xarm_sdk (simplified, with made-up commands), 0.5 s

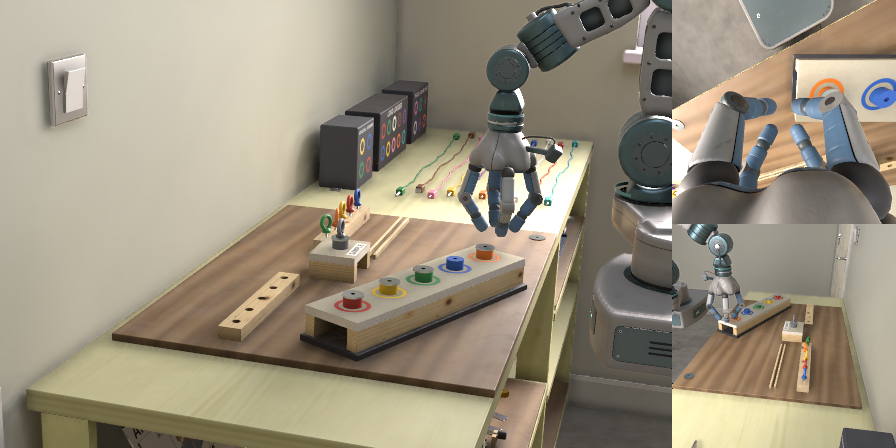R 354 -144 112, 0 0 -100, 94 34 0, 34, tips 0 -27 158, 27 0 158, 0 27 157, -26 0 157. Base. Camera 112 1625 614, 27 -92 -28, -96 -29 3
arm.set_servo_cartesian([353.6, -143.8, 111.6, 180.0, -0.2, 109.7])
arm.set_gripper_position(182)
arm.move_thumb(0.0, -26.8, 157.6)
arm.move_index(26.9, 0.0, 157.6)
arm.move_middle(0.0, 26.6, 157.1)
arm.move_ring(-26.4, 0.0, 157.0)
base.move(0.0, 0.0, 0.0)

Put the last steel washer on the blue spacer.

arm.set_servo_cartesian([336.6, -258.0, 86.6, 180.0, 0.0, 109.7])
arm.move_index(27.0, 0.0, 157.6)
arm.move_middle(0.0, 26.7, 157.1)
arm.move_ring(-26.2, 0.0, 157.1)
base.move(0.1, 0.0, 0.0)
